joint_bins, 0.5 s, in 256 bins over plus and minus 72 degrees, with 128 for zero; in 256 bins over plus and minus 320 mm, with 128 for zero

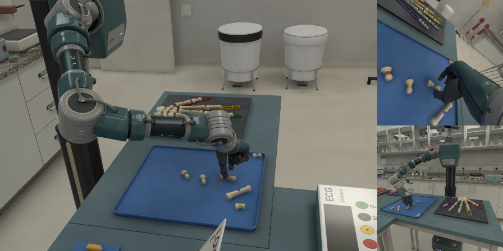R joints 42 55 -61 87 99 -56 -64, 500 -205 38, -1 1 -100, 23 97 0, 16, tips 15 25 124, 15 69 126, 7 44 74, -10 40 66, -21 39 59. Torso joints 824. Base. Camera 651 -1130 687, -24 85 -47, 97 24 -6

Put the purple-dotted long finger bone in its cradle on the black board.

126 126 128 125 127 130 125 10 128 131 128 128 124 128 128 128 128 128 128 128 128 128 128 128 128 128 128
